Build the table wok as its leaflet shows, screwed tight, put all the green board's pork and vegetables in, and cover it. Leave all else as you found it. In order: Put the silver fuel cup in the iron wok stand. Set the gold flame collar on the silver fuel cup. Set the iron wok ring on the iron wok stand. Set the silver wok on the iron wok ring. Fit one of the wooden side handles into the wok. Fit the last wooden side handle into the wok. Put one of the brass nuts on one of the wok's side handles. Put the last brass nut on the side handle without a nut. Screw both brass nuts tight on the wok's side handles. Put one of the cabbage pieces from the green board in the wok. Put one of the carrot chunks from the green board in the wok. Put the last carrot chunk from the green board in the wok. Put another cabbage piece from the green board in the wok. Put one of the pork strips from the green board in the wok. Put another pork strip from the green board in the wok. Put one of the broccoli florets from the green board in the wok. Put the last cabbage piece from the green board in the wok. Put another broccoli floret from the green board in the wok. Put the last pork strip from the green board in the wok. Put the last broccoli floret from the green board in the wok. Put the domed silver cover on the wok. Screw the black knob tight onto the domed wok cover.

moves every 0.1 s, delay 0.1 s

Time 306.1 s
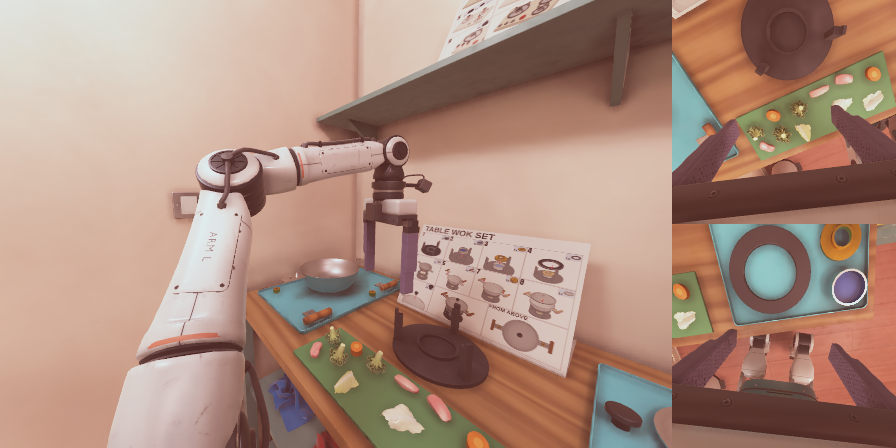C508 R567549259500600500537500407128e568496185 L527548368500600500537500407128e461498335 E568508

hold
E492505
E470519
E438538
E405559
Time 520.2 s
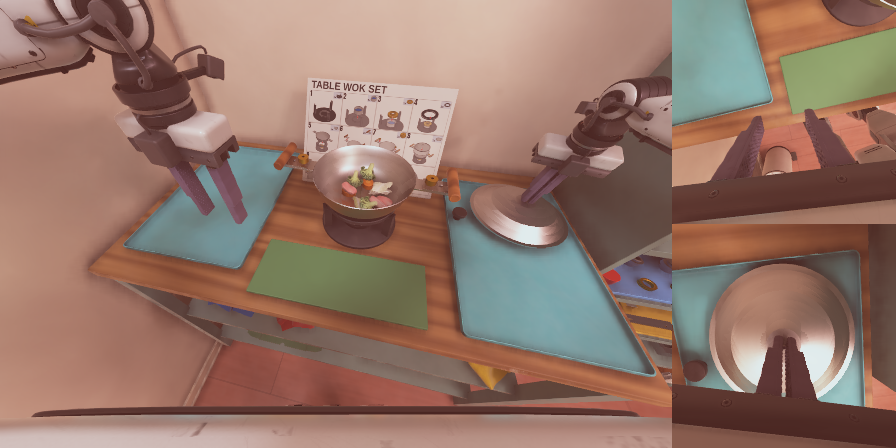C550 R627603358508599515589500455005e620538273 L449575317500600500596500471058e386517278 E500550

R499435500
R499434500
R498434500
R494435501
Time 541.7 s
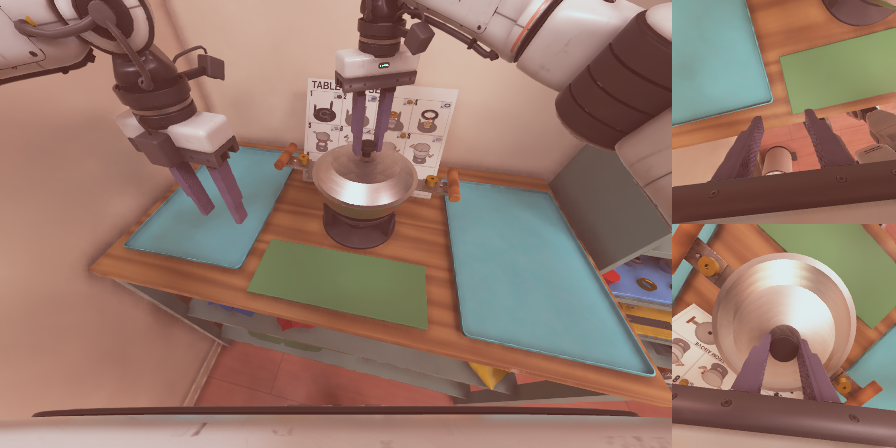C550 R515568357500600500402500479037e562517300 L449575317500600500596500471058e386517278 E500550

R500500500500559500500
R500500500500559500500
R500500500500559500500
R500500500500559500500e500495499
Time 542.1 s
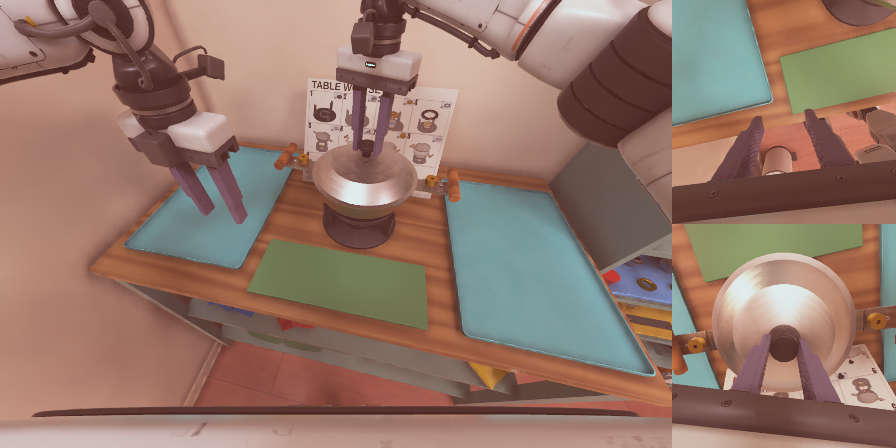C550 R516568357500600500422500562037e562516300 L449575317500600500596500471058e386517278 E500550

R500500500500559500500
R500500500500560500500
R500500500500560500500
R500501500500557500500
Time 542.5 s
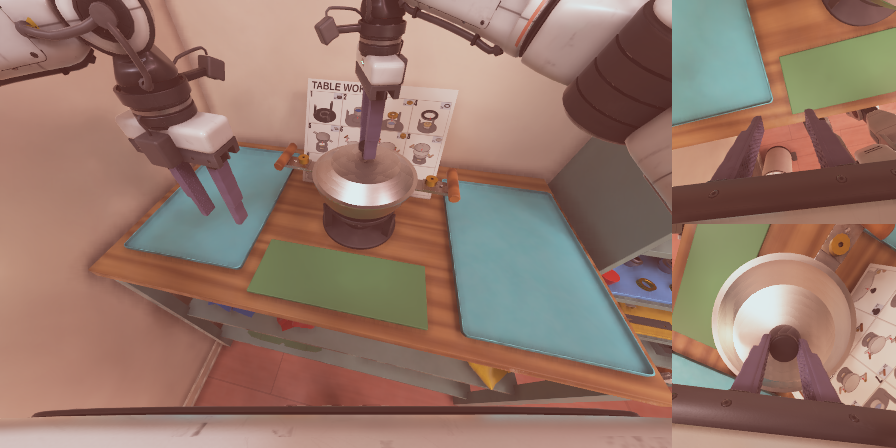C550 R516568357500600500499500600037e562515300 L449575317500600500596500471058e386517278 E500550

R500500500500539500500
R500500500500516500500
hold
hold
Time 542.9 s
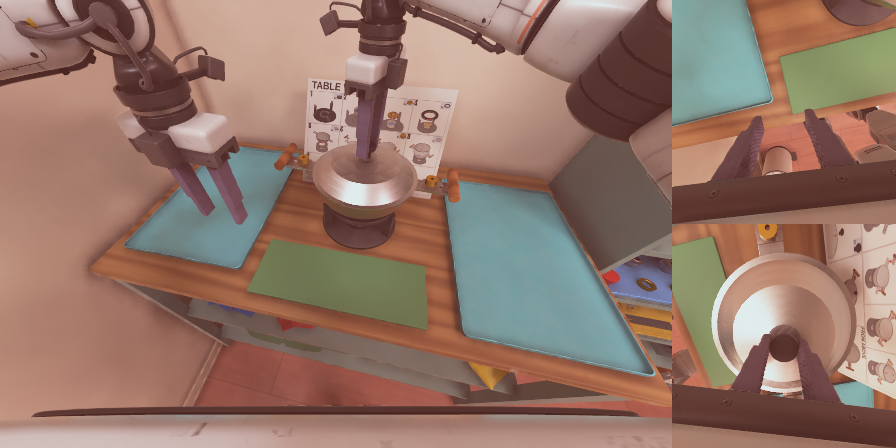C550 R516568357500600500554500584037e562514300 L449575317500600500596500471058e386517278 E500550

hold
hold
R499501500
hold
hold
R499501500500500500512
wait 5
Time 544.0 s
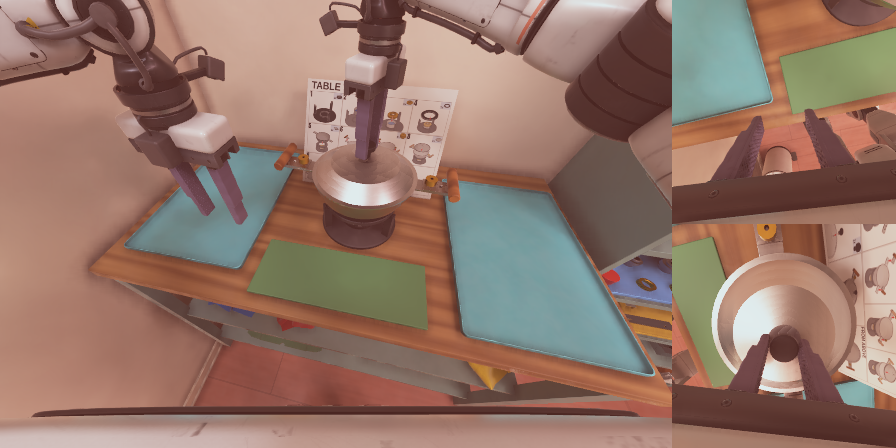C550 R515568357500600500554500584048e562514300 L449575317500600500596500471058e386517278 E500550

R500500501500491500500
R500500500500468500500
R500500500500449500500
R501500500500442500500
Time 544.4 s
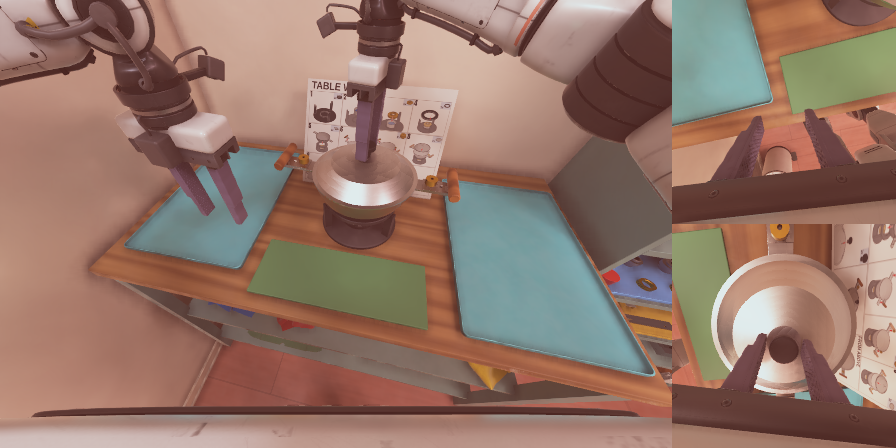C550 R515568357500600500535500594049e562515300 L449575317500600500596500471058e386517278 E500550

R501500500500441500500
R500500500500441500500
R500500500500441500500
R500500500500441500500
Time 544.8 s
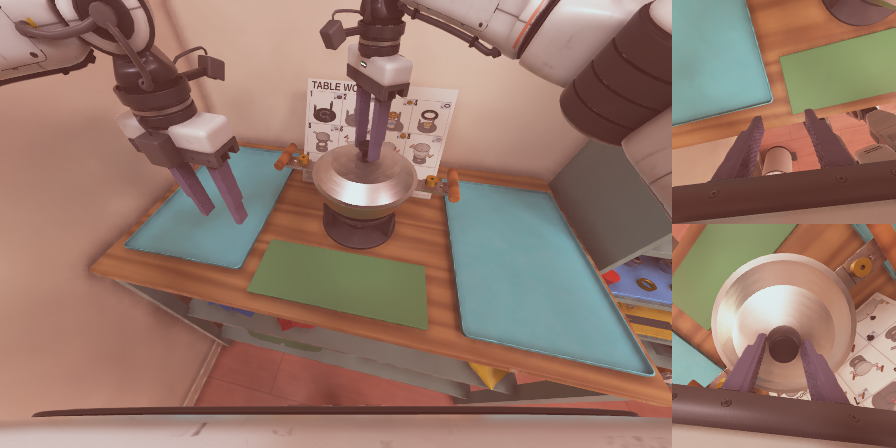C550 R515568357500600500450500587049e562516300 L449575317500600500596500471058e386517278 E500550

R500500500500441500500
R500500500500441500500
R500500500500441500500
R500500500500441500500
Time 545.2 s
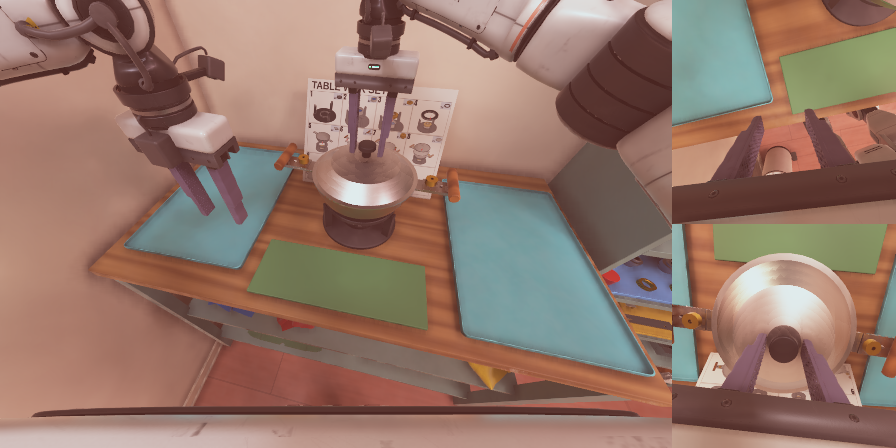C550 R515568357500600500401500516049e562516300 L449575317500600500596500471058e386517278 E500550

R500500501500441500500
R500500500500440500500
R499500500500440500500
R500500500500441500500
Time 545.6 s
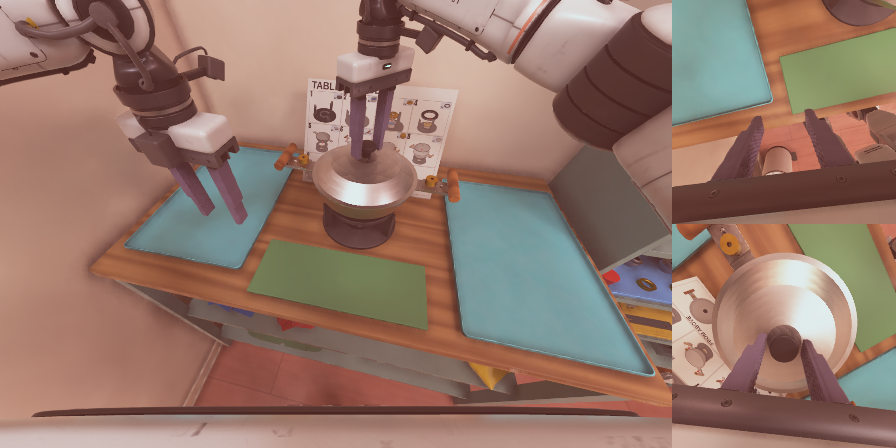C550 R515568357501600500426500433049e562517300 L449575317500600500596500471058e386517278 E500550

R500500500499441500500
R501500500499441500500
R500500500500441500500
R500500500500441500500
